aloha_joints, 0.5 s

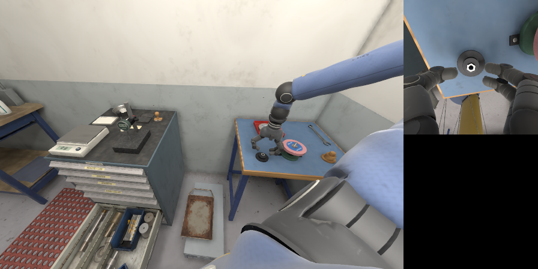R joints 8 118 -34 126 -54 9 -98, 411 -659 55, -1 0 -100, -80 -60 0, 49, tips 0 -37 160, 15 35 162, -15 35 161. Torso joints 652. Base. Head -32 38. Camera 126 -54 629, 67 -41 -63, -52 -85 0
[0.135, 2.067, -0.594, 2.208, -0.946, 0.152, -1.711, 0.32, 0.000, -0.037, 0.160, 0.015, 0.035, 0.162, -0.015, 0.035, 0.161, 0.652, 0.000, 0.000, 0.000, -0.550, 0.671]

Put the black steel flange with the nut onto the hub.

[0.099, 2.008, -0.611, 2.193, -0.930, 0.083, -1.721, 0.33, 0.000, -0.037, 0.160, 0.015, 0.035, 0.161, -0.015, 0.036, 0.161, 0.652, 0.000, 0.000, 0.000, -0.548, 0.671]
